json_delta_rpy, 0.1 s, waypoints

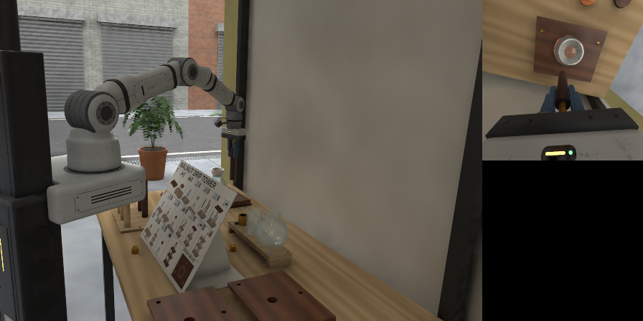R 791 54 928, 0 0 -100, 16 99 0, 23. Base. Camera -591 -984 1293, 79 57 -22, 59 -81 3

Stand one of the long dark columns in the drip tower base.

{"arm": {"position": {"x": 0.0, "y": 0.0, "z": -24.0}, "rotation": {"roll": 0.1, "pitch": -0.4, "yaw": -0.4}, "grip": 0.12}, "base": {"forward": -0.4, "left": 0.0, "turn_left": 0.0}}
